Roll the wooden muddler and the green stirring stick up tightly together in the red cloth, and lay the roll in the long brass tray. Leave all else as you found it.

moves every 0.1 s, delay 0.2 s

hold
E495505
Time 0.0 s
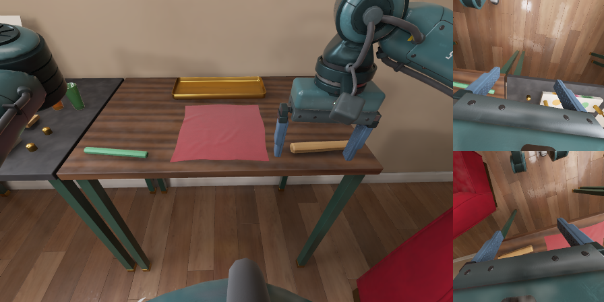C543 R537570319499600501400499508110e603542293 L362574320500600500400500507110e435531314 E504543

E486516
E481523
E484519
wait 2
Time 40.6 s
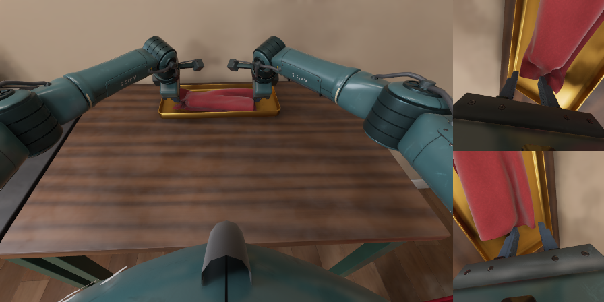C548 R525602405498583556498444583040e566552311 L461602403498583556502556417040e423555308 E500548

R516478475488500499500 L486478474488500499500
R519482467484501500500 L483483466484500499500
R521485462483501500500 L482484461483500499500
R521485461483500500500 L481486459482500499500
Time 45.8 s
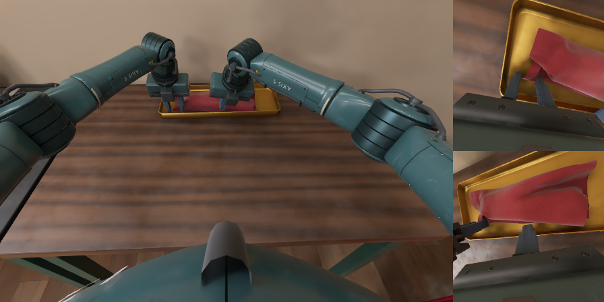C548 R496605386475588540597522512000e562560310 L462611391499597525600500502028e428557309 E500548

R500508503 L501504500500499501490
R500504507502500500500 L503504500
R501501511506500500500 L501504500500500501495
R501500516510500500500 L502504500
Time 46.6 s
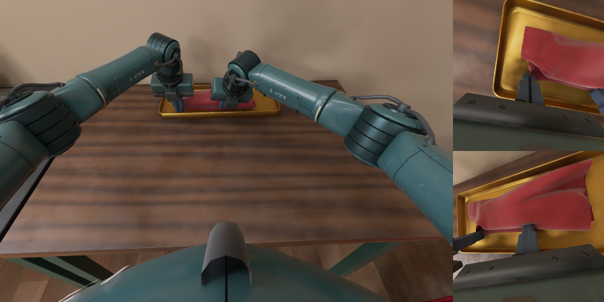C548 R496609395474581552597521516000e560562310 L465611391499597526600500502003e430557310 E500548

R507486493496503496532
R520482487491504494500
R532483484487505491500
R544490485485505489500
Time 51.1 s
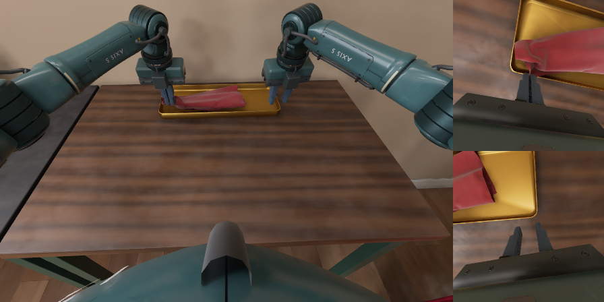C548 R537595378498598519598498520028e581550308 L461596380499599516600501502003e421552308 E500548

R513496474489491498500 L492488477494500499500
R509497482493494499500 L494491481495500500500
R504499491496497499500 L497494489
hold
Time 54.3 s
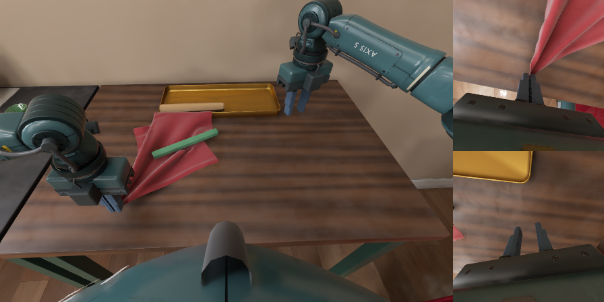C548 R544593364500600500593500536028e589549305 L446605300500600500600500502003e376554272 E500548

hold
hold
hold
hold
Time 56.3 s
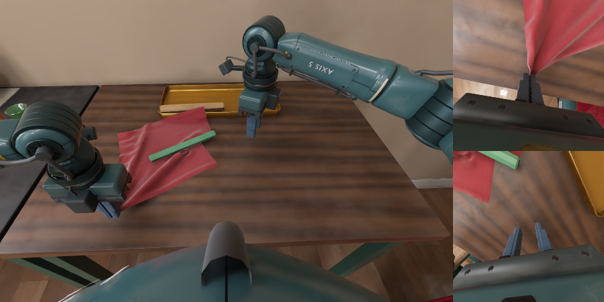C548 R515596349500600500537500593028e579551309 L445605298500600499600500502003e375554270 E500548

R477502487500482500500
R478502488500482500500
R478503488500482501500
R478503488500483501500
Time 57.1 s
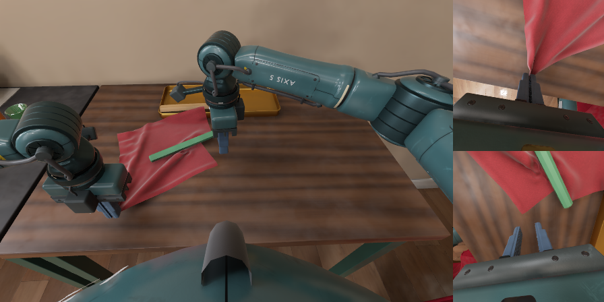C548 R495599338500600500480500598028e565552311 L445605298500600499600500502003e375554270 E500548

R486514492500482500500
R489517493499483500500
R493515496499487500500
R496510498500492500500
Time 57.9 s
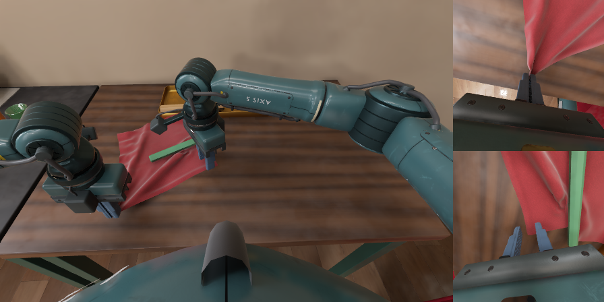C548 R487607333500600500448500585028e559556311 L445605298500600499600500502003e375554270 E500548

R500501500
R500506500
R500511500
R500513500
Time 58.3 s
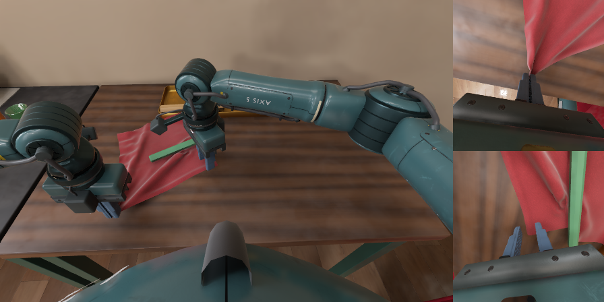C548 R487608333500600500448500585028e559556311 L445605298500600499600500502003e375554270 E500548

R500513500500500500497
R499508501500500500507
R499505502500500500492
R499505503
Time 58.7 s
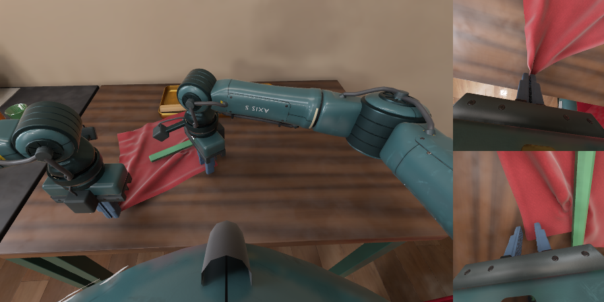C548 R487612334500600500448499586025e559558311 L445605298500600499600500502003e375554270 E500548

R499505503499500499486
R499505502499500499500
R500505501499500499495
R499505502
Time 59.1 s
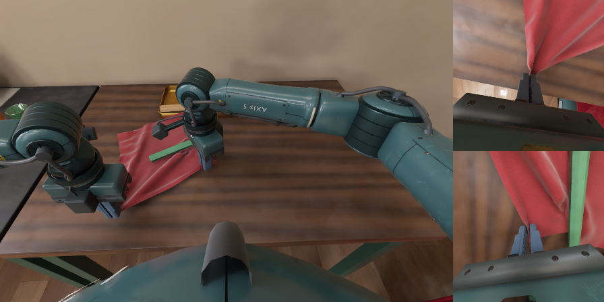C548 R486612335500600501448499585008e558558311 L445606298500600499600500502003e375554270 E500548

hold
R500505501
hold
hold
R502499500500501500500 L501500501
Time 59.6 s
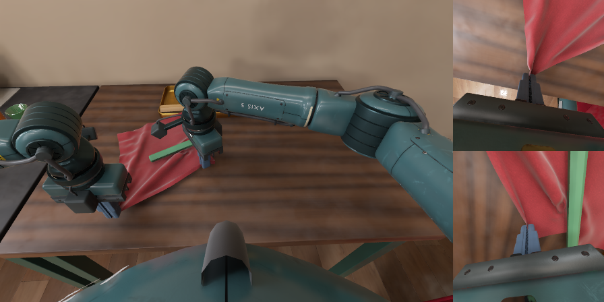C548 R486612336500600500448500585002e557558311 L445605298500600499600500502003e375554270 E500548

R505492499500503500500 L503500502
R511487496500505500500 L508499502
R519486492500506500500 L513499502
R529489489500508500500 L519499503
R538491485499510500500 L524499504
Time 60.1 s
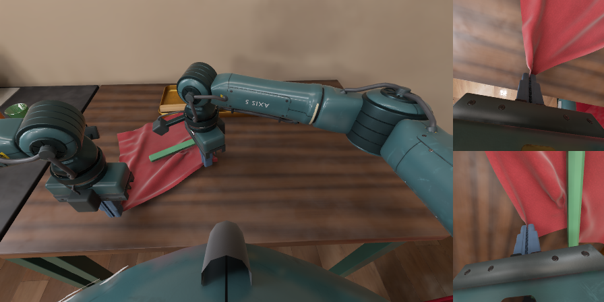C548 R488609335500600500451500587002e560556311 L447605298500600499600500502003e376555272 E500548

R546494481499512500500 L530499505
R550497479500513500500 L533499506
R550499477500514499500 L533499507e528503529
R547499476499514499500 L532499507501500500500
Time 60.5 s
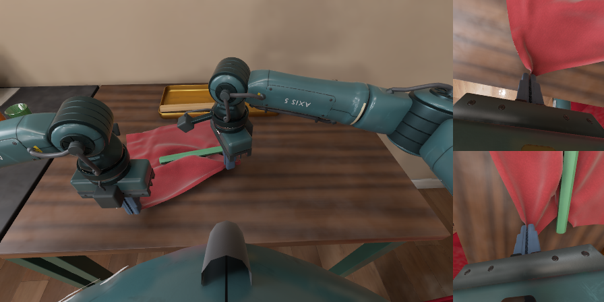C548 R504605329499600500465499594002e576556309 L457605300500600499600500502003e384558282 E500548

R538500476499513500500 L527500506
R530502475499511500500 L521501503
R520504474499510499500 L513503499
R511505474499508499500 L507505494
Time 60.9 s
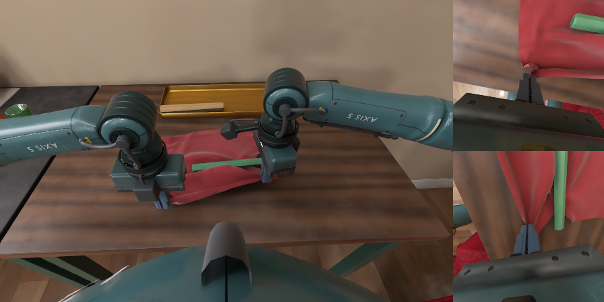C548 R523605319499600501484499599002e596556300 L470605302500600500600500502003e396560294 E500548

R503507474500505499500 L501508489
R498509475500503500500 L497508487
R496509479499502500500 L495508487
R497509483 L496508487
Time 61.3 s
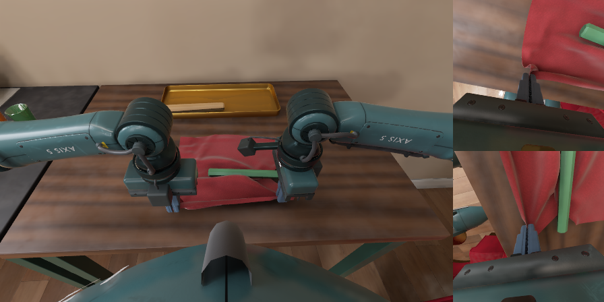C548 R529608306500600501496499600002e603559295 L474607299500600500600500502003e398562295 E500548

R498507486 L497508489
R500506490 L499506492
R500504495 L500504495
hold
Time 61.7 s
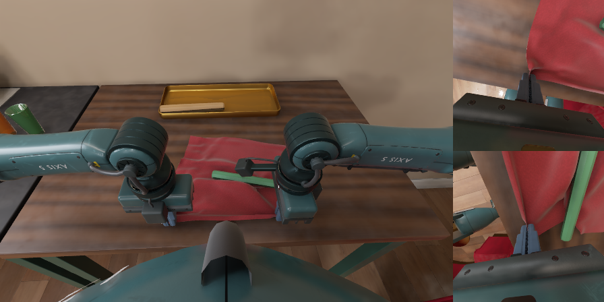C548 R528611300500600500498500600002e602561295 L473610295500600500600500502003e397564293 E500548

hold
hold
R509496502501500500500 L508496503
R518492505 L517492506501500501500
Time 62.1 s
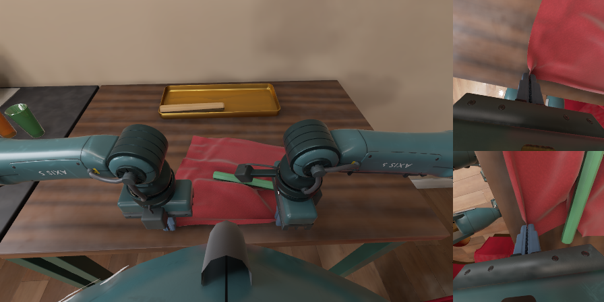C548 R528612298500600500497500600002e602561295 L473611294500600500600500502003e397565293 E500548

R527488508501500500500 L526487508
R531485509501501500500 L531485510502500500500e532486523
R534483510502501500500 L534483511e534479523
R535483511502500500500 L535483511502500500500e535481520
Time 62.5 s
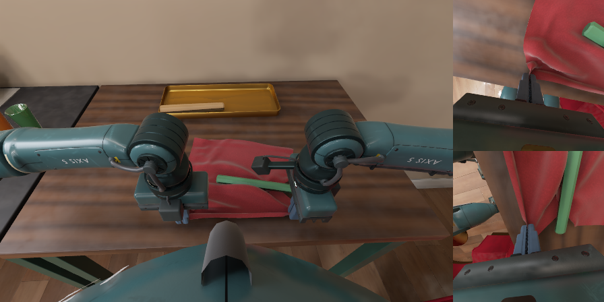C548 R536608301500600501498499600002e609558290 L481607296500600501600500502003e404564298 E500548

R533482511 L534481511502500500500e534474518
R531480512502500499500 L532480512502500500500e530472515
R530477513504500499500 L529477514503500500500e528478511
R528475515504500500500 L528475515504500500500e527480508
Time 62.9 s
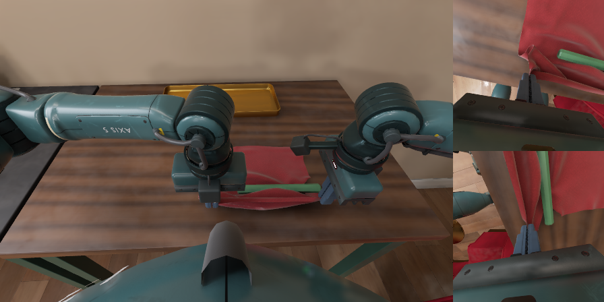C548 R552598306500600505498495600002e622550276 L497598302499600504600501502003e423551309 E500548

R525474516505500500500 L526472516505500499500e524471506
R523472517506500500500 L523471517506500499500e522467503
R521471517506500500500 L521470517506500500500
R520470517505500500500 L520469517506500500500
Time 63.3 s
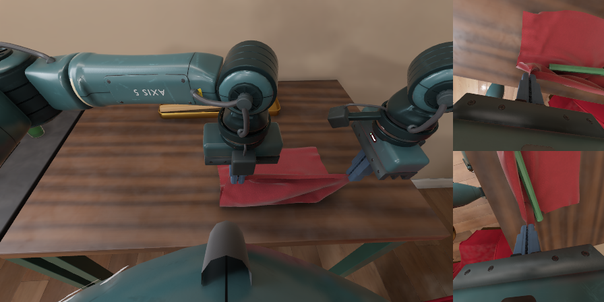C548 R562589312500599511498489599002e626546270 L507588307499600510600500502003e431543311 E500548

R519469518505500499500 L518468518506500500500e517477499
R516468518506500499500 L516467518506500500500e515468496
R513467518507501500500 L514467518506500500500e512467494
R511466518507501500500 L511466518507500500500
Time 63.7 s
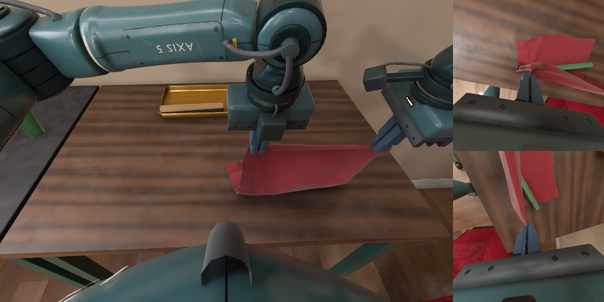C548 R572574320500598520497480598002e629542265 L517573316499598519600501502003e442528311 E500548

R508465519507500500500 L508464518507500500500
R505464519507500500500 L505463519507500500500e505474492
R503464519507500500500 L502463519508500499500e502469489
R500464519507500500500 L499463518508500500500e500473489
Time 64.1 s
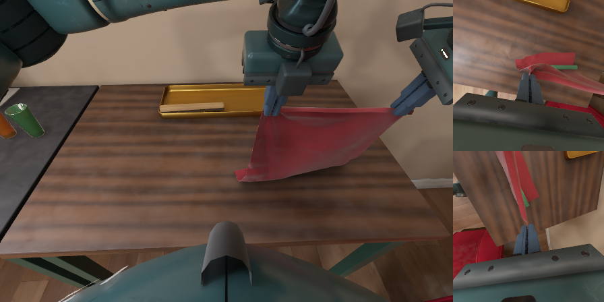C548 R575560327500596529498471596002e628539267 L520559323499596528600501502003e445520309 E500548

R499464519507500499500 L498463518507500500500
R498464518508500500500 L498465517507500500500
R499470515507500500500 L498470515506500500500
R499478511505500500500e495487505 L499478510505500500500
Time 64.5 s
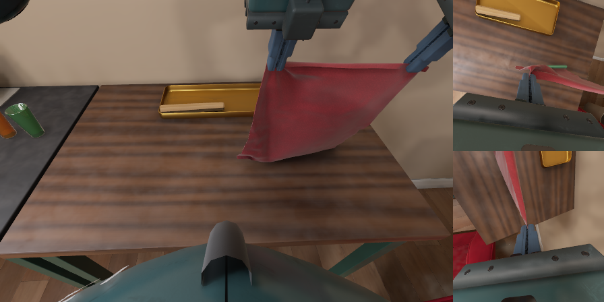C548 R575542336499592540498460592002e624533274 L520542332499592539600500502003e447507304 E500548

R499489506 L499488506
R500496502
hold
hold
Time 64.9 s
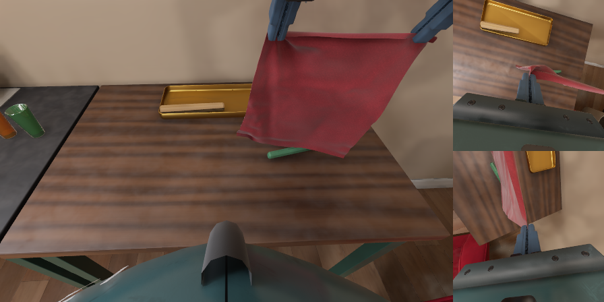C548 R575536339499590544498456590002e622530276 L520536335499590543600500502003e447504302 E500548

hold
hold
hold
R501501499
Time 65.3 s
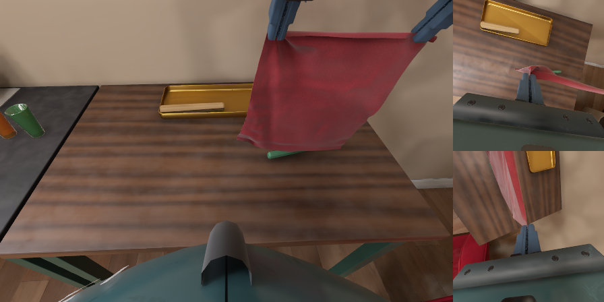C548 R575536339499590544498456590002e622530276 L520536335499590543600500502003e447504302 E500548

hold
hold
hold
hold
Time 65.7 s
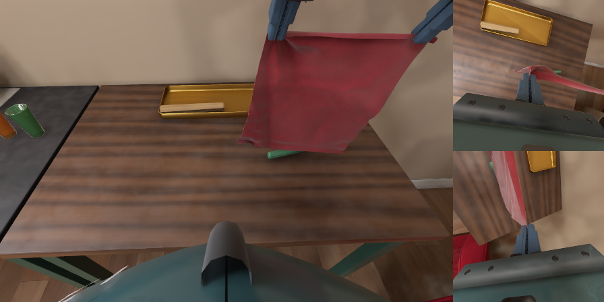C548 R575537339499590544498456590002e622530275 L520536335499590543600500502003e447504302 E500548

R500500500
hold
hold
hold
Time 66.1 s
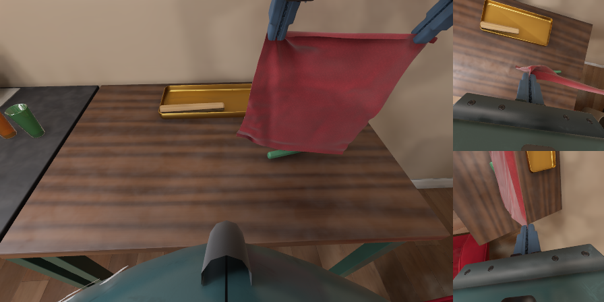C548 R575537339499590544498456590002e622530275 L520536335499590543600500502003e447504302 E500548

hold
hold
hold
hold
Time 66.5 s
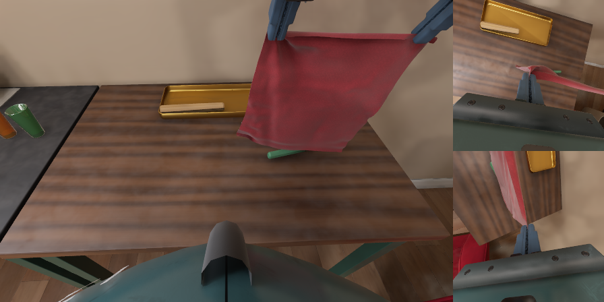C548 R575537339499590544498456590002e622530275 L520536335499590543600500502003e447504302 E500548

hold
hold
hold
hold
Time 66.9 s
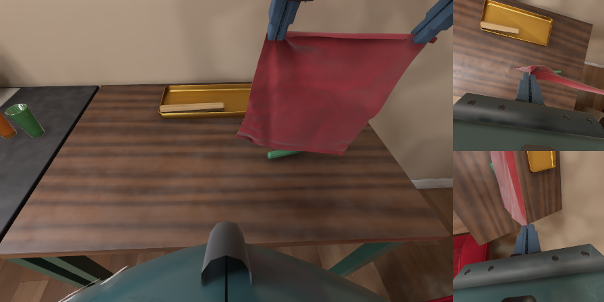C548 R575537339499590544498456590002e622530275 L520536335499590543600500502003e447504302 E500548

hold
hold
hold
hold
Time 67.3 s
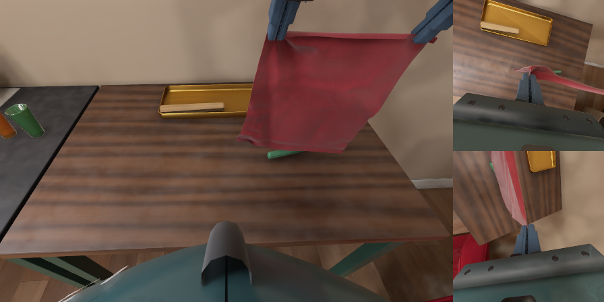C548 R575537339499590544498456590002e622530275 L520536335499590543600500502003e447504302 E500548

hold
hold
hold
hold
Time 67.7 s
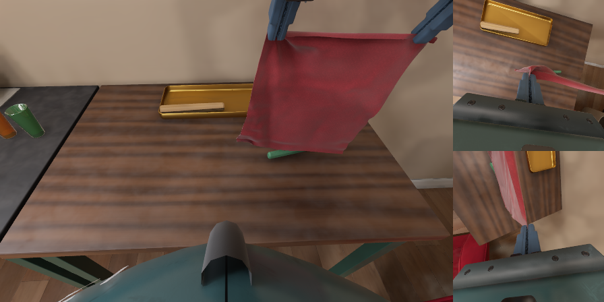C548 R575537339499590544498456590002e622530275 L520536335499590543600500502003e447504302 E500548

hold
hold
hold
hold
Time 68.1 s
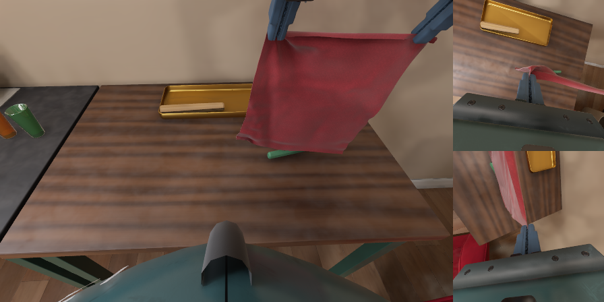C548 R575537339499590544498456590002e622530275 L520536335499590543600500502003e447504302 E500548

hold
R493500506 L492500505
R483499512501500500500 L483499512501500500500
R472499519502500500500 L471499520
R466499524 L464500524502500500500
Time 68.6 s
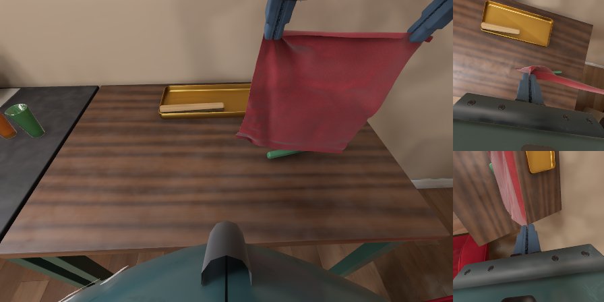C548 R573537341499590544498456590002e621530277 L517536336499590544600500502003e446505303 E500548

R463499527502500499500 L461500526
R462499528503500499500 L461499527502499501500
R462499527 L461499526502499501500
R462499527502500500500 L461500526502500500500
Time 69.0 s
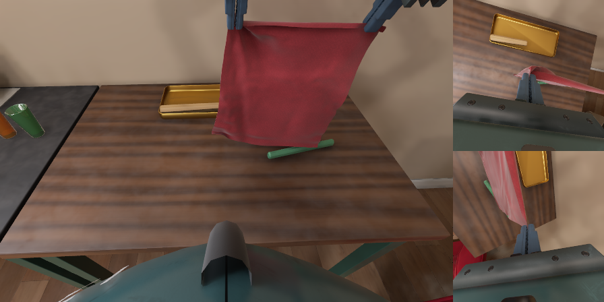C548 R558536351499589546497454589002e612528288 L503535347499589546600500502003e434507303 E500548

R462499527503500500500 L460501527502500500500
R462500527503501500500 L461501527
R464501527503501500500 L463501526502500501500
R466502527503500500500 L463502525502500501500
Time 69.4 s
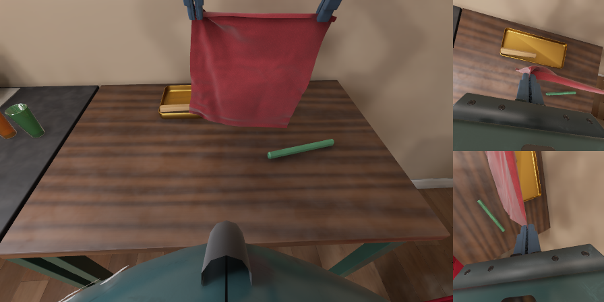C548 R541536363499587549498451587002e598525298 L486535358499587548600500502003e422510302 E500548

R467503526503500500500 L464504525503499500500
R468506524 L466507523
R472514516501500500500 L470515515500500500500
R478523506499500500500 L476524505498500501500
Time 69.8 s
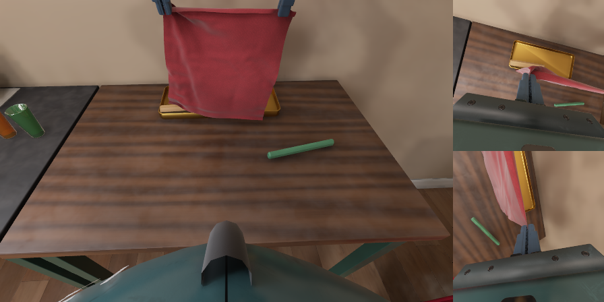C548 R526537374499586551498449586002e583523306 L471537369499586551600500502003e413514301 E500548

R489530492496500500500 L486530491496499501500
R498533480494500500500 L496533480494499500500
R503534473493501500500 L501533472493500500500
R503534469492501499500 L502533468492500500500
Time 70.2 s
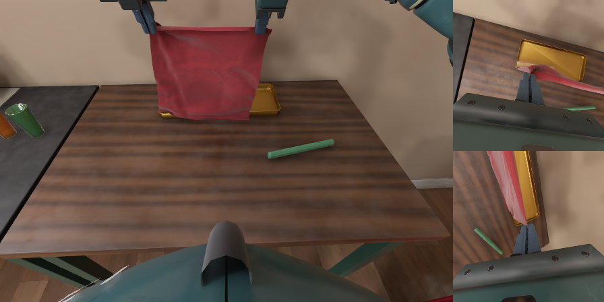C548 R517550373499588547498453588002e577528309 L462549368499589547600500502003e405521299 E500548

R502534466491500499500 L501533466491499500500
R503533465491500500500 L501533465491499500500
R503532465491500500500 L502532465491500500500e490508495
R503532465491501499500 L502532465491500500500
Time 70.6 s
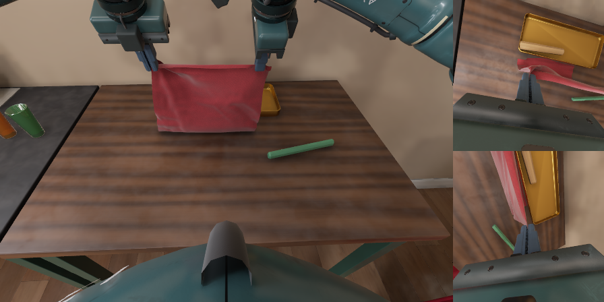C548 R518562361499593538498462593002e581533308 L463561356499593537600500502003e400525297 E500548

R503532465491501499500 L501532465491500500500
R503532465491500500500 L501531464491500500500
R502531465492500500500 L502530464492499500500
R502530465492500499500 L502529465493499500500
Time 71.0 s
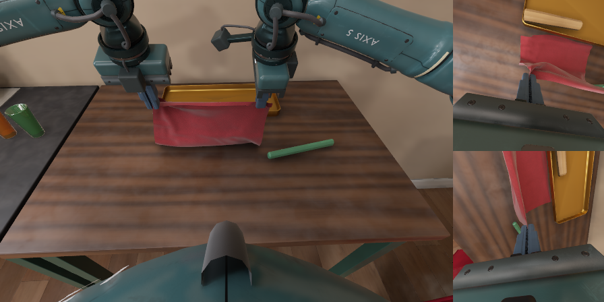C548 R518577344499597525498475597002e587542306 L463577340500597524600500502003e395531294 E500548

R502529465493500499500 L501529465493500500500
R502528465493500500500 L501529465493500500500
R502527465493500500500 L502528465494500500500
R503527465494500499500 L502527465494500500500
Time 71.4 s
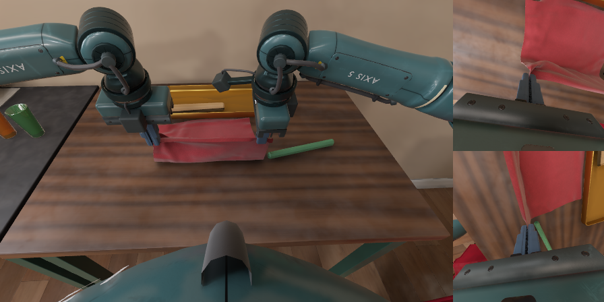C548 R518590329499599515498485599002e591549304 L463589325500599514600500502003e391537292 E500548

R503527465494500499500 L502527465494500500500
R502526466494500500500 L501526465494500501500e496509498
R501523469494500500500 L500523468495500501500
R501519472496500500500 L501520472496500500500
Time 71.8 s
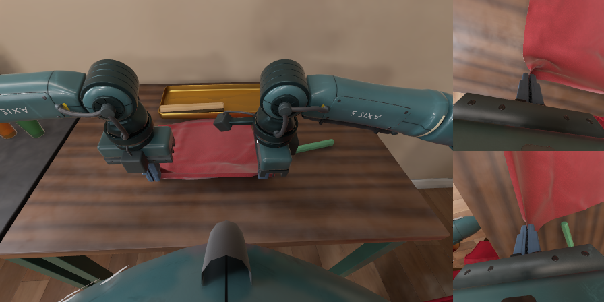C548 R519600316500600508497492600002e592554303 L464599312500600507600500502003e390541291 E500548

R501517475497500500500 L501517475496500500500
R501515477497500500500 L501515477
R501513480 L500512480498500500500
R501510483498500499500 L500510483
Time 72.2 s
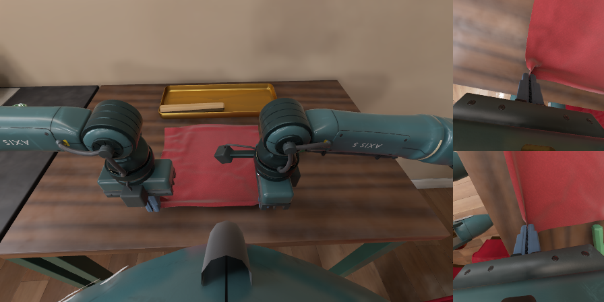C548 R519608305500600502498498600002e594560301 L464607300500600501600500502003e389545290 E500548

R500505490 L500506490
hold
hold
R501500500
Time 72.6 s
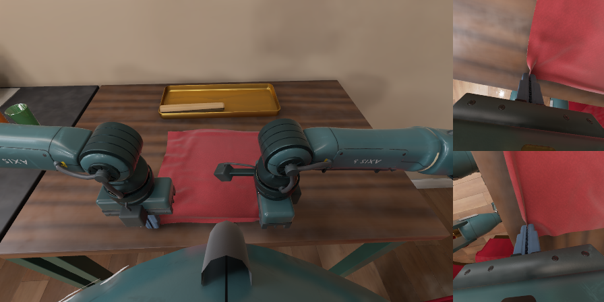C548 R519612299500600500498500600002e594563300 L464611294500600500600500502003e389548290 E500548

R501500500500500500522 L500500500500500501522
R500499500 L500499500
R500498499 L500498500
R500495499 L500495499
R500493499500500500506 L500492498500500499508
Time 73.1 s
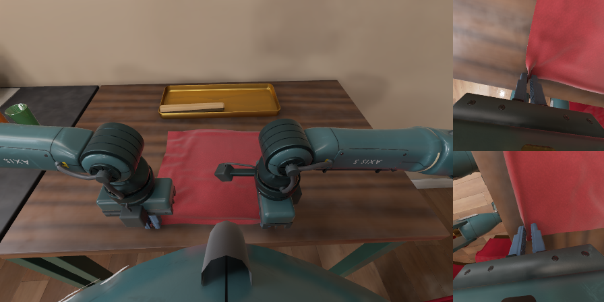C548 R519612299500600500498500600017e594563300 L464611294499600500600501502013e389548290 E500548

R500492500 L500488502500503500500
R500491501 L500483507500507501500
R500486502500499500500 L501475512500512501500
R501480502500498500500 L501471517501517501522
